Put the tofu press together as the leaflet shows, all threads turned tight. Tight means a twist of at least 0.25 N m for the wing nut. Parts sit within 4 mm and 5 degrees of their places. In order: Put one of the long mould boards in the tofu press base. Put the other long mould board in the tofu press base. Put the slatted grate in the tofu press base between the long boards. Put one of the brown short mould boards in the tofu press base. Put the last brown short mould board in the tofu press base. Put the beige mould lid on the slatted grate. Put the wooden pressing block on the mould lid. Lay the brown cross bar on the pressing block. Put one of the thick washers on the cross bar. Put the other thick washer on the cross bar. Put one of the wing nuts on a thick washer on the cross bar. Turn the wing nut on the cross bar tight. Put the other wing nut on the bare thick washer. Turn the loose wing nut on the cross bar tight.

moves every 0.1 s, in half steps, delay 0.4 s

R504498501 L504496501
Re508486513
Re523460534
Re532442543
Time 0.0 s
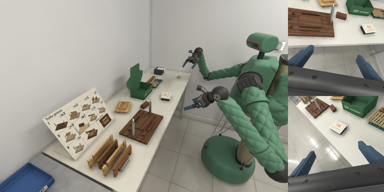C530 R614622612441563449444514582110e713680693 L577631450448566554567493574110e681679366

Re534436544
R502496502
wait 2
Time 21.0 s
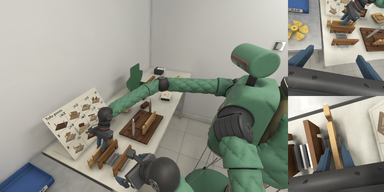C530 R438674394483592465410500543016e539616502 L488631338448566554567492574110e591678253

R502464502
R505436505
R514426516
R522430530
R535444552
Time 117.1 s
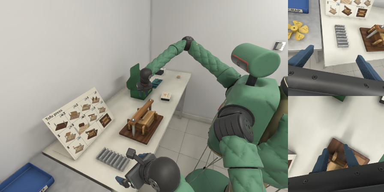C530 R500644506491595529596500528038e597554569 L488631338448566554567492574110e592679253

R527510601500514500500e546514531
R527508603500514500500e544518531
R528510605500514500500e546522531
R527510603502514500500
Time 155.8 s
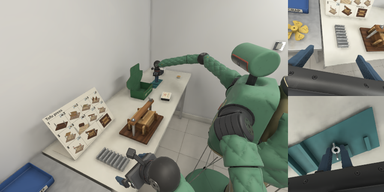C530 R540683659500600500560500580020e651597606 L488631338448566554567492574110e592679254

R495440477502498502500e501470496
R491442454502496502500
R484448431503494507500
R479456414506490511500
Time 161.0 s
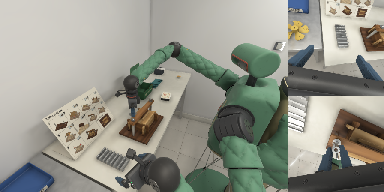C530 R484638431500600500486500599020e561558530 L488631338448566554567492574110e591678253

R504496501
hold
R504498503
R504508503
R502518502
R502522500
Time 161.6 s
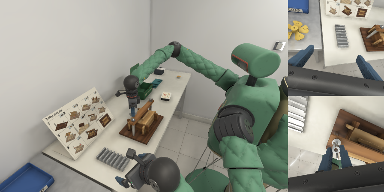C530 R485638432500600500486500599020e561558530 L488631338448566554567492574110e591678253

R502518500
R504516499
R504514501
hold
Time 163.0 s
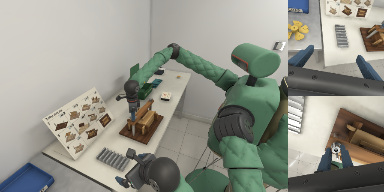C530 R485645432500600499486500599034e560562531 L488631338448566554567492574110e591678253

R507484483
R524482473500498500500
R551488469500496500500
R552496465500494500500
R527498454500490500500
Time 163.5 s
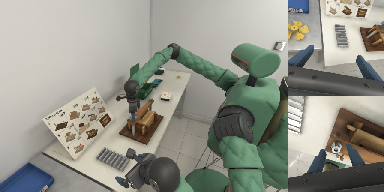C530 R485645431500600499486501599054e560562530 L488631338448566554567492574110e591678253

R489498456500486500500
R452498472500486500500
R437498503500486500500
R441498531498486500500
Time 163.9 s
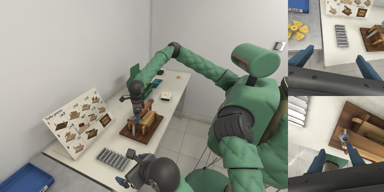C530 R492643425500600500483500599054e560559528 L488631338448566554567492574110e591678253

R472498552498486500500
R514496557500486502500e515504537
R552496542500484502500e522492540
R577496514500486500500
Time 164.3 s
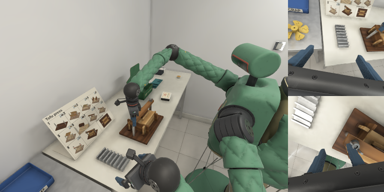C530 R484643419500600500473500596053e555563522 L488631338448566554567492574110e591678253

R575498485502486500500
R555498460502486500500
R514498449500486498500
R471498453498486498500
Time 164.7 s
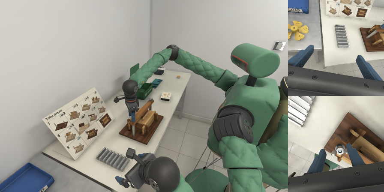C530 R485643429500600499462501593054e559563530 L488631338448566554567493574110e591678253

R443500477498486500500
R434498508500486500500
R452498533500486500500
R486498552500486502500
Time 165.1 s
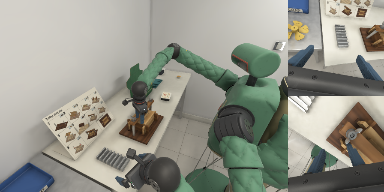C530 R495643423500600500453499588054e559562529 L488631338448566554567492574110e591679253

R526496557500486502500
R564496542500486502500
R577496516500486500500
R569496484500486500500e504490501
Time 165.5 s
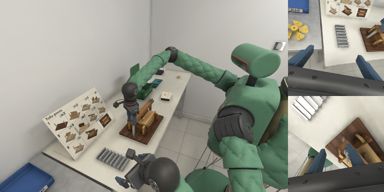C530 R483643422501600500444500583053e555567525 L487631338448566554567492574110e591678253

R539498459500486500500
R496498447500486498500
R460500456500486498500
R435500476500486500500
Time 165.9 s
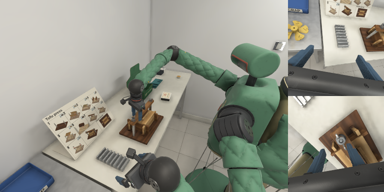C530 R493643431500600500435500576054e561566536 L488631338448566554567493574110e591678253

R440498509500486500500
R462496539500486502500
R499496559500486502500
R539496563500486502500
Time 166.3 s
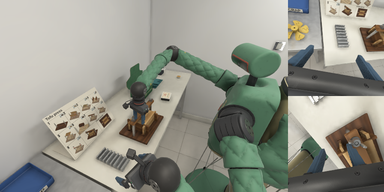C530 R493644422500600500427500569054e557566529 L488631338448566554567492574110e591678253

R566498544500486502500
R575498515500486500500
R556498480500486498500
R522498451500486498500e477500462
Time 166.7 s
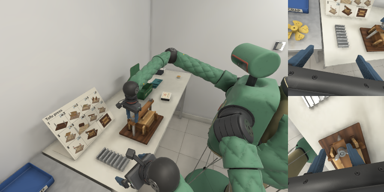C530 R485644428500600500421500561053e557570531 L488631338448566554567492574110e591678253

R484498443500486500500
R453498452500486500500
R440498481500486500500
R447498516500486500500
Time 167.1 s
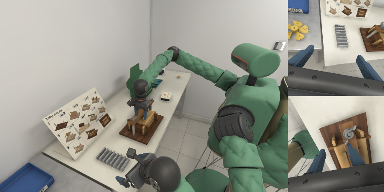C530 R498644431500600500414500552054e561569539 L488631338448566554567493574110e592678253

R475496547498486502500
R510496566498486502500
R518496553500490502481
R493496517
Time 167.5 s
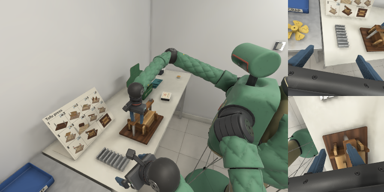C530 R489644422501600500409500543053e555571529 L487631338448566554567492574110e592678253

R479498489502498500500
R486498486
R499498496500500500500
R503496505
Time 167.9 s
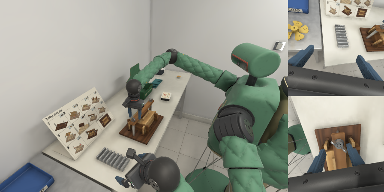C530 R488644433500600499406500534051e559573537 L488631338448566554567493574110e592678253

hold
hold
hold
hold
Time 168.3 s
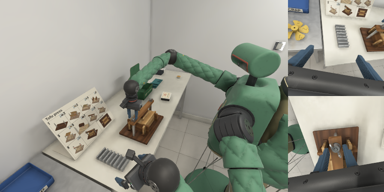C530 R484644431500600500406500533034e557573534 L487631338448566554567492574110e592678253

hold
R504510501
R504520501500500500466
R504516501
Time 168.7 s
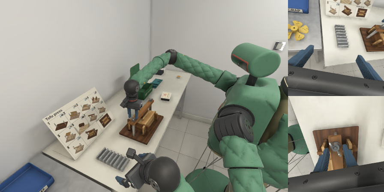C530 R485644432500600500406500533034e557573535 L488631338448566554567492574110e592678253

hold
hold
hold
hold
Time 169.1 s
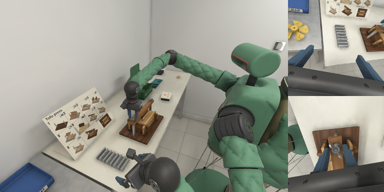C530 R485647432500600500406500533034e557575535 L488631338448566554567492574110e592678253

R504496501500508500500
R504496501500544500500
R504496501500582500500e501472482
R502496500500600500500
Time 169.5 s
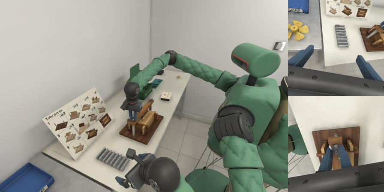C530 R485648432500600500406500533019e557575535 L488631338448566554567492574110e592678253

R502496500500604500500
R502496500502602500500
R502496500502602500500
R502496500502604500500
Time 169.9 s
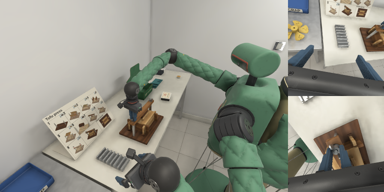C530 R485648432500600500427501569019e557572534 L488631338448566554567492574110e592678253

R502496502502606502500e505460470
R502496502502604502500
R502496502500600500500
R502496502500584500500
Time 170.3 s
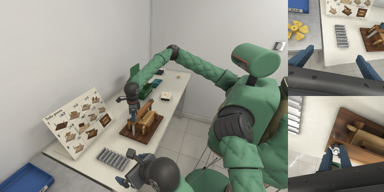C530 R485648432501600500497500600019e559564531 L488631338448566554567492574110e591678253

R504496503502564500500
R504496501502536500500
hold
hold
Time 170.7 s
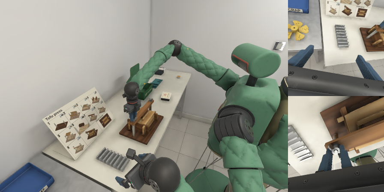C530 R485648432500600499566500575020e561555526 L488631338448566554567492574110e591678253

R504496501500526500500e497490481
R504496501500546500500
R504496501500536500500
hold
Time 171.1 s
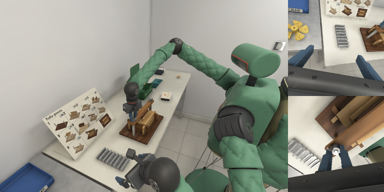C530 R485648432500600500580500560020e562551524 L488631338448566554567492574110e591678253

hold
R504496503500506500520
hold
hold
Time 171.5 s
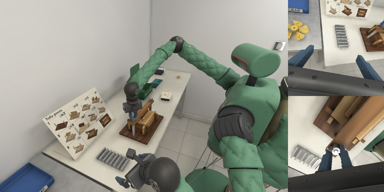C530 R485648432500600500590500544020e563548522 L488631338448566554567492574110e591678253

R502496500
hold
hold
hold
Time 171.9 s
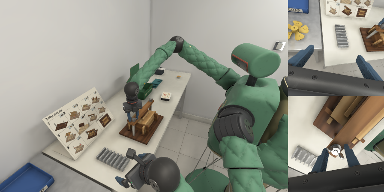C530 R485648432500600500591500542040e563548522 L488631338448566554567492574110e591678253

R504466501
R506434501
R512412504506500503500
R519410507513500506500
R529418510521500509500
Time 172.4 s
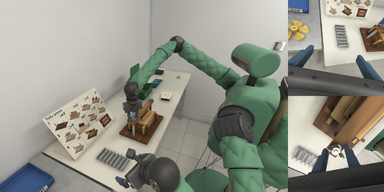C530 R485648432500600500591500541040e563548521 L488631338448566554567492574110e591678253

R536434516526500512500
R536450516525500512500
R528464512521500509500
R517480509
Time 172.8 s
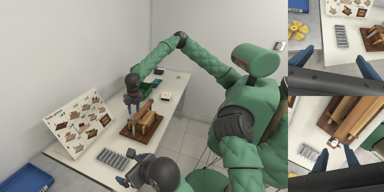C530 R487632432498600505591500541040e569538520 L488631338448566554567492574110e591678253

R508492503504500503500
hold
hold
hold
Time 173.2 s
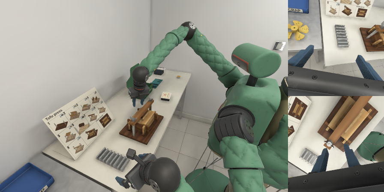C530 R493621435490597522591500541040e577524514 L488631338448566554567492574110e591678253

hold
hold
R504496499
hold
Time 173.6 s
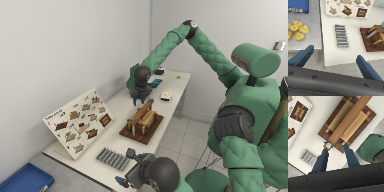C530 R494620436489597523591500541040e578523513 L488631338448566554567492574110e591678253

hold
hold
hold
hold
